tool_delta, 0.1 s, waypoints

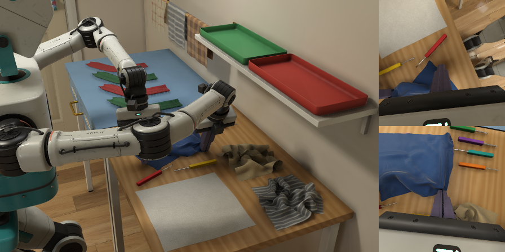R 53 750 1176, -16 91 38, 92 0 39, 2. L -136 748 1095, 9 97 -22, -99 7 -12, 0. Base. Camera 1554, 0 50 87, 100 0 0

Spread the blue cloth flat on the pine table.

R500500500500500500501 L501499499499498506509 B500500500
